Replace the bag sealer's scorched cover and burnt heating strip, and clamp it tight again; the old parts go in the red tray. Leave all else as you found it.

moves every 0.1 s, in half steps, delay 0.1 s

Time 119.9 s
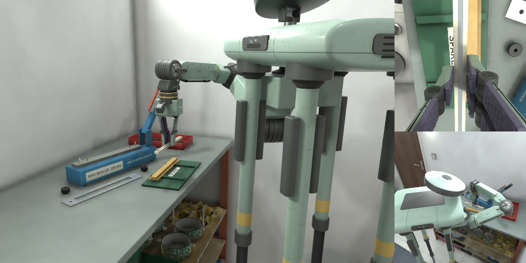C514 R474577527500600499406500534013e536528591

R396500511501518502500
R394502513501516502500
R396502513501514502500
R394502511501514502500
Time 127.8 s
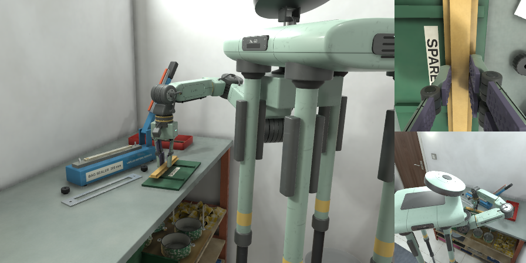C514 R472597530500600500404500528019e535538594

R484408500500508498500
R456418501499512498500
R427440504500516500500
R404466505500520500500
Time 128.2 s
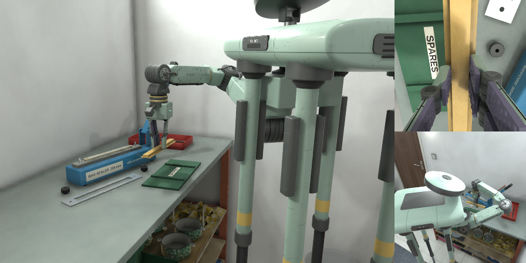C514 R465580530500600500406500535019e533529591

R394488504502522500500
R387498505501522502500
R389502505501518502500
R395504507501518502500
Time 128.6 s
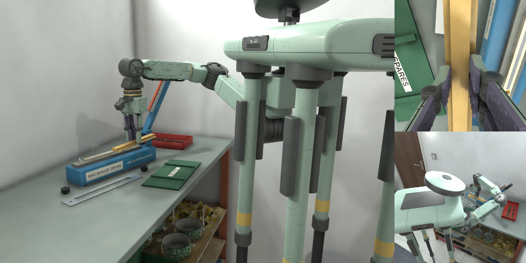C514 R442577531501600500413501549019e518526582

R408506506501516502500
R427512504501512504500
R450522502501508502500
R470532503
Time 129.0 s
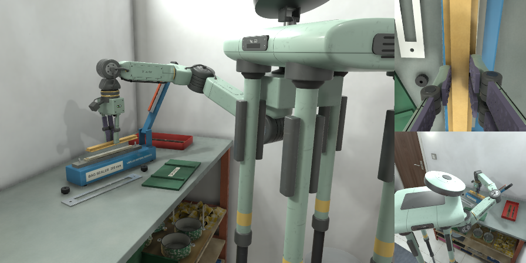C514 R424578532501600500419500558019e504528573

R487536503500502502500
R496524501
hold
hold
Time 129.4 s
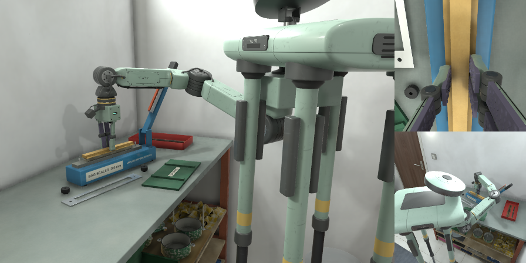C514 R421584533500600500420500559019e502531573

hold
R500502500
R500506498
R500510498
R500510500
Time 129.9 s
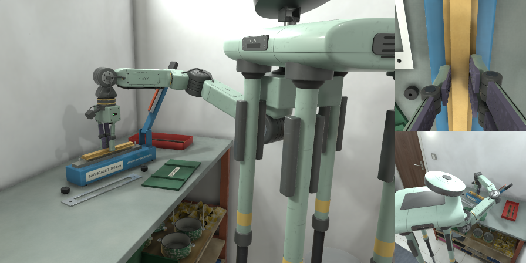C514 R421585532500600500419500559019e502531573

R502508500
R502508500
R500510500
R500510500
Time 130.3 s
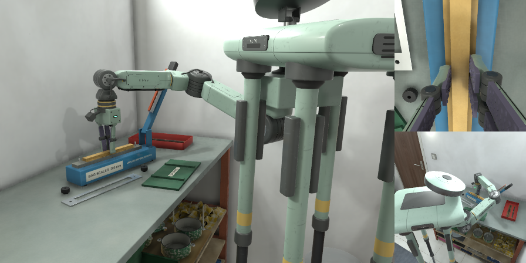C514 R421587532500600500419500559019e502532573

R500500500
hold
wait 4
R500500500500500500517
hold
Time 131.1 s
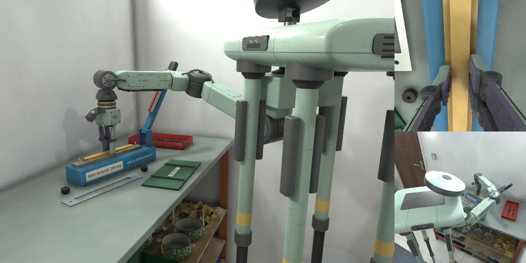C514 R421587532500600500419500559019e502533573

hold
hold
hold
hold
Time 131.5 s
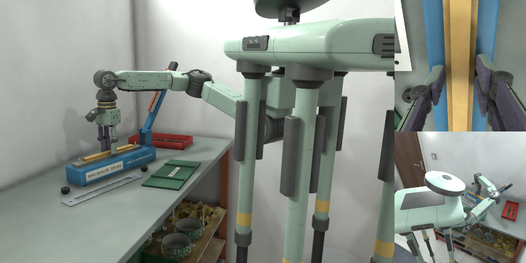C514 R421587532500600500419500559036e502533573

hold
R500488500
R500470500500498500526
R502458482
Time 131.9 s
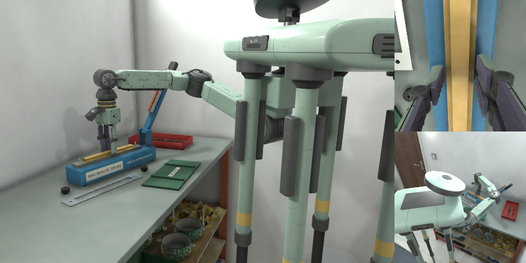C514 R421585532500600500419500559036e502532573

R506452458
R509464432
R513484415
R513498408
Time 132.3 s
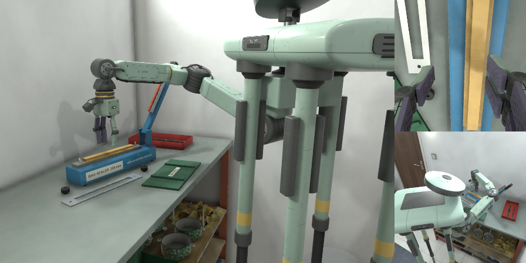C514 R423577521500600500419500559062e500527569

R514502404
R515512409
R513528415
R508550434
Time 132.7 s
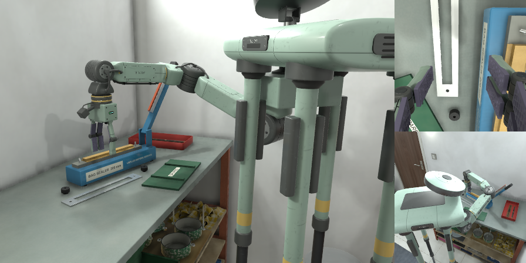C514 R426579501500600501419500559062e494526561

R505566464
R503566486
R501550496
R500528500
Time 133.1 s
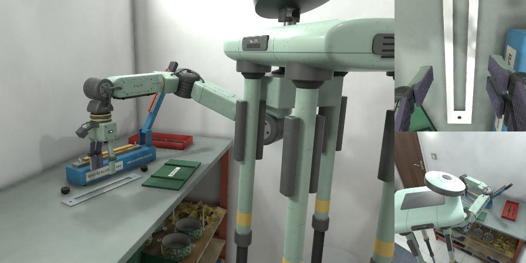C514 R427592494500600501419500559062e490531558

hold
hold
hold
hold
R500514500
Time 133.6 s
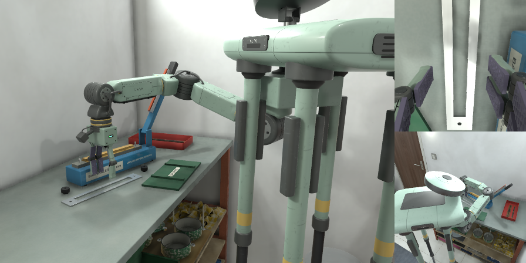C514 R427594494500600500419500559062e489532559

R500528500500502500500
R500538500
R500540500
R500536500
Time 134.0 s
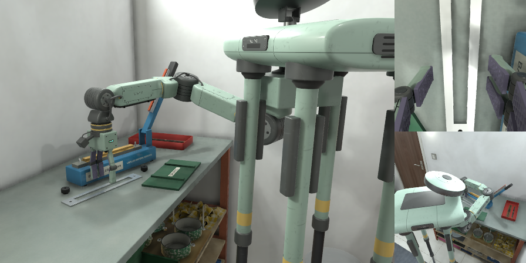C514 R427599494500600500420500559062e489535559

R502526500
R500516500
hold
R500500500
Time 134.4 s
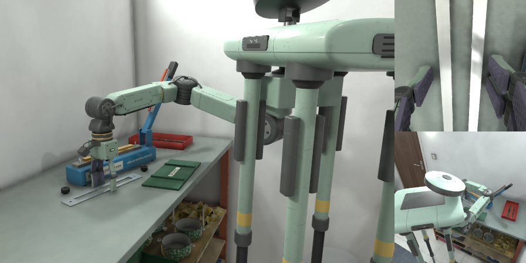C514 R427605494500600500419500559062e488537560

R500498500500500500478
hold
R500500500
hold
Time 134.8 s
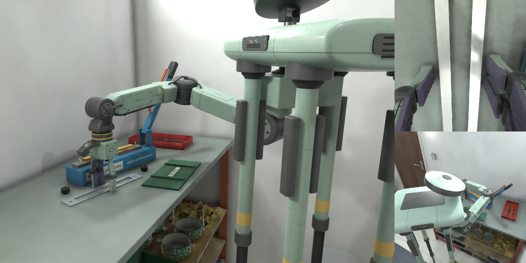C514 R427605494500600500420500559055e488537560

hold
hold
hold
R500500500500500500490
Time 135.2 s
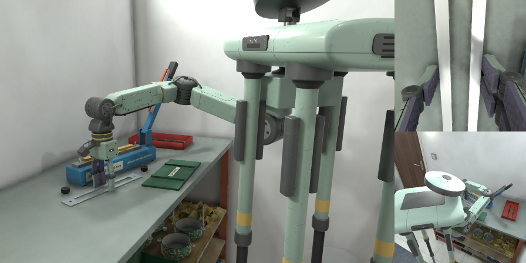C514 R427605494500600500419500559048e488537560

hold
hold
hold
hold
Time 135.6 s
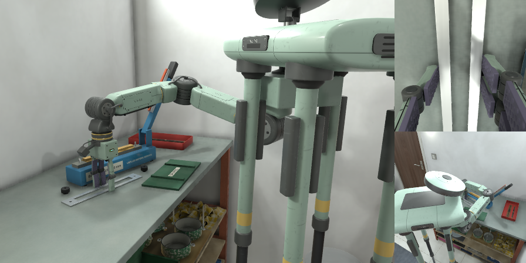C514 R427605494500600500419500559047e488537560

R500482500
R500460500
R500434500
R500416502
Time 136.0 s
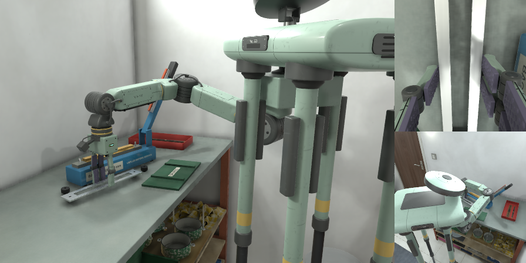C514 R427600494500600500420500559047e489536560

R497406514
R497412530
R492436556
R488458580
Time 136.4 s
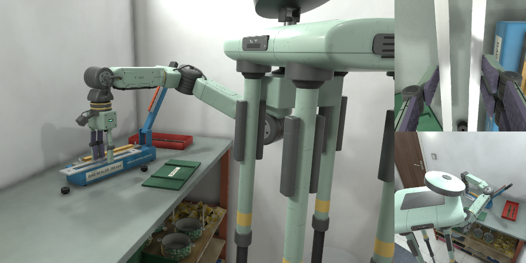C514 R426581499500600500419500559047e492527559

R487482592
R486494597
R487500592
R487502585
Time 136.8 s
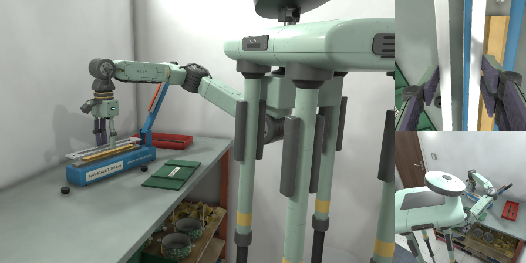C514 R423577518500600500419500559047e498527566

R489508569
R494516550
R497524528
R497528512
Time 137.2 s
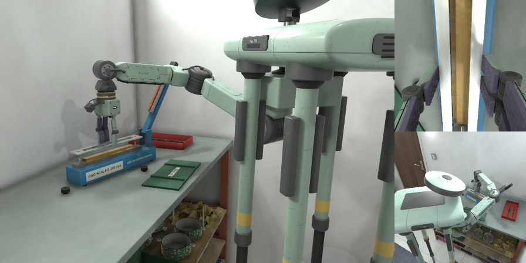C514 R422579532500600500420500559047e502529571

R500518502
hold
hold
hold
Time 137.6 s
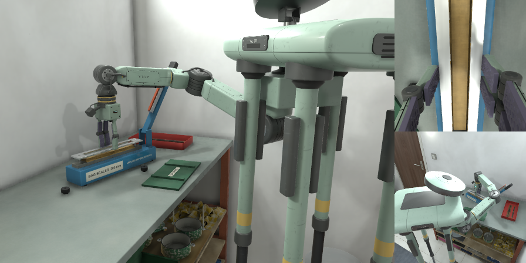C514 R422583533500600500419500559047e502531573

R500500500
R498504500
R498508500
R500510500
R500510500
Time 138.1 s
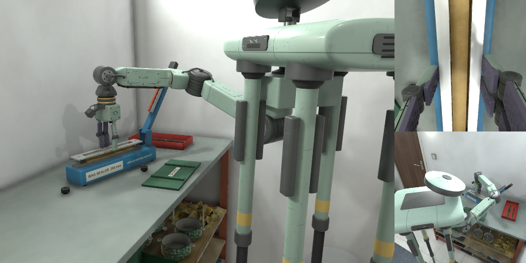C514 R421584533500600500419500559047e502531573

R500510500
R500510500
R500510500
R502510500
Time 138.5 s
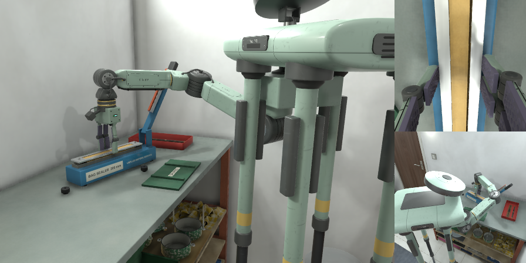C514 R421586533500600500420500559047e502532573

R502510500
R500510500
hold
R500500500
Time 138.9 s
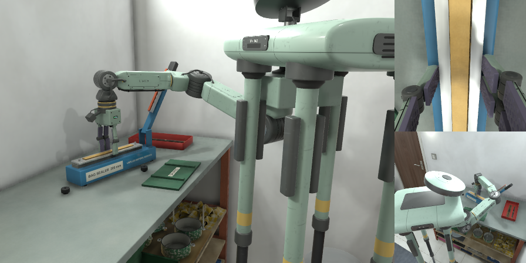C514 R421587533500600500420500559047e502533573

hold
hold
hold
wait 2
R500500500500500500515
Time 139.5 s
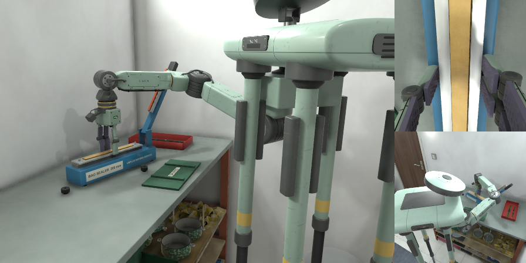C514 R421587533500600500420500559047e502533573

hold
hold
hold
hold
